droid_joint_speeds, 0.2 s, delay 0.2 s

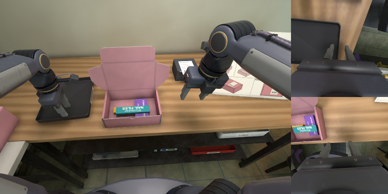R joints -25 -3 -5 100 -17 80 21, 368 -186 172, 14 9 -99, 2 -100 -9, 60. L joints -22 8 -27 99 -17 72 -85, 402 299 83, 0 0 -100, -100 -9 0, 36. Torso joints 329. Base. Camera 50 -4 540, 66 -4 -75, -5 -100 0

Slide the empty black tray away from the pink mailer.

[0.00, 0.00, 0.00, 0.00, 0.00, 0.00, 0.00, 0.46, 0.00, 0.00, 0.00, 0.00, 0.00, 0.00, 0.00, 0.70, 0.000, 0.000, 0.000, 0.00]
